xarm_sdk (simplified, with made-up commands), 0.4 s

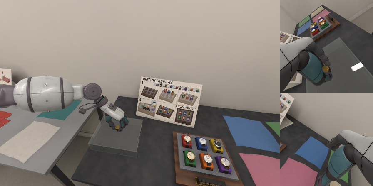R 539 -634 1179, 0 0 -100, 100 0 0, 119, tips 21 -13 152, 30 130 154, 6 130 155. L 578 213 951, 0 -1 -100, 1 100 -1, 17, tips 21 -34 153, 30 -72 155, 6 -72 154. Base. Head 10 35. Camera 189 16 1487, 81 14 -57, 17 -98 0
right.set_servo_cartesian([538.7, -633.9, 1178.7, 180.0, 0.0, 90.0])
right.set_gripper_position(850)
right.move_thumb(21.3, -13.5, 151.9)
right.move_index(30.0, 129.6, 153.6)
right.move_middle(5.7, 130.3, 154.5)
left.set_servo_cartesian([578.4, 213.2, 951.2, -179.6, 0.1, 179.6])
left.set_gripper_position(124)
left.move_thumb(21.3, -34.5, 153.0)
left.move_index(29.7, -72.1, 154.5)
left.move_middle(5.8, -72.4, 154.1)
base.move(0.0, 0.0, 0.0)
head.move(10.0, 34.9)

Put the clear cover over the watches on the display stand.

right.set_servo_cartesian([538.0, -634.3, 1178.2, 179.9, 0.0, 90.0])
left.set_servo_cartesian([577.8, 199.2, 996.0, -179.6, 0.0, 179.7])
left.set_gripper_position(17)
left.move_thumb(23.4, -59.3, 145.0)
left.move_index(29.5, -54.8, 147.5)
left.move_middle(6.5, -64.3, 150.1)
base.move(0.0, 0.1, 0.0)
